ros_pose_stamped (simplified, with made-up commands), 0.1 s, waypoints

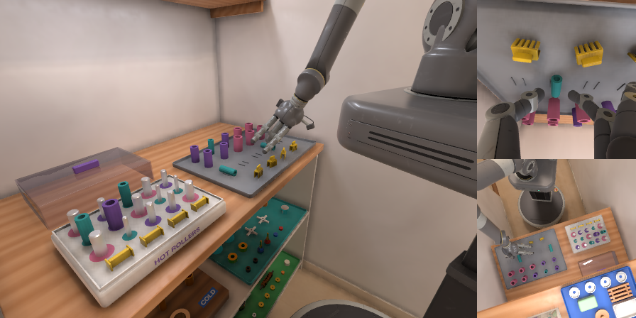R 616 -70 58, 45 20 -87, -40 92 0, 44, tips 0 -35 175, 30 123 158, 0 32 178, -30 125 157. Base. Camera -97 494 392, 79 -44 -43, -49 -87 -2
pose: {position: {x: 0.6165, y: -0.0698, z: 0.0583}, orientation: {x: -0.199, y: 0.946, z: 0.053, w: 0.251}}
gripper: {position: 0.0438}
thumb: {thumb_x: 0.0000, thumb_y: -0.0347, thumb_z: 0.1754}
index: {index_x: 0.0303, index_y: 0.1232, index_z: 0.1584}
middle: {middle_x: 0.0000, middle_y: 0.0324, middle_z: 0.1780}
ring: {ring_x: -0.0303, ring_y: 0.1248, ring_z: 0.1570}
base: {forward: 0.0000, left: 0.0000, turn_left: 0.000}

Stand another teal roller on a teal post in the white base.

pose: {position: {x: 0.6165, y: -0.0707, z: 0.0564}, orientation: {x: -0.196, y: 0.947, z: 0.050, w: 0.251}}
gripper: {position: 0.0451}
thumb: {thumb_x: 0.0000, thumb_y: -0.0348, thumb_z: 0.1754}
index: {index_x: 0.0303, index_y: 0.1253, index_z: 0.1569}
middle: {middle_x: 0.0000, middle_y: 0.0326, middle_z: 0.1780}
ring: {ring_x: -0.0303, ring_y: 0.1239, ring_z: 0.1576}
base: {forward: 0.0012, left: 0.0000, turn_left: 0.001}
